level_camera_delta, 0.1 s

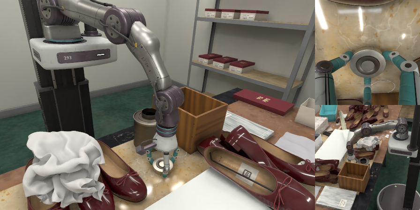R 38 441 470, -1 100 0, -11 -1 99, 60, tips 0 -36 123, 32 18 123, -32 18 123. Camera 455, 2 44 90, 100 -5 0

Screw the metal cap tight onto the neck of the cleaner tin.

R499497500500500500483t500533485i460477476m539477476
